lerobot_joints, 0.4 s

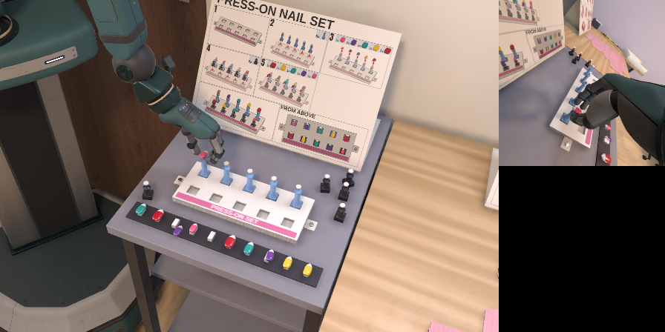R joints -40 36 133 -27 9, 393 305 64, -5 8 -100, 84 54 0, 17, tips 15 31 124, 24 63 125, 6 63 125. Torso joints 650. Base. Camera 1100 -26 828, -59 37 -72, 51 86 2
{"j1.pos": -39.9, "j2.pos": 36.2, "j3.pos": 133.0, "j4.pos": -26.8, "j5.pos": 9.2, "grip.pos": 18, "thumb_x.pos": 14.9, "thumb_y.pos": 30.6, "thumb_z.pos": 124.2, "index_x.pos": 23.7, "index_y.pos": 62.6, "index_z.pos": 125.2, "middle_x.pos": 5.9, "middle_y.pos": 63.3, "middle_z.pos": 125.2, "t1.pos": 650.0, "forward.pos": 0.0, "left.pos": 0.0, "turn_left.pos": 0.0}

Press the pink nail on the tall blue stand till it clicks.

{"j1.pos": -40.2, "j2.pos": 34.4, "j3.pos": 132.9, "j4.pos": -24.4, "j5.pos": 6.8, "grip.pos": 18, "thumb_x.pos": 14.7, "thumb_y.pos": 30.9, "thumb_z.pos": 124.2, "index_x.pos": 23.5, "index_y.pos": 62.8, "index_z.pos": 125.0, "middle_x.pos": 5.9, "middle_y.pos": 63.2, "middle_z.pos": 125.1, "t1.pos": 650.0, "forward.pos": 0.0, "left.pos": 0.0, "turn_left.pos": 0.0}
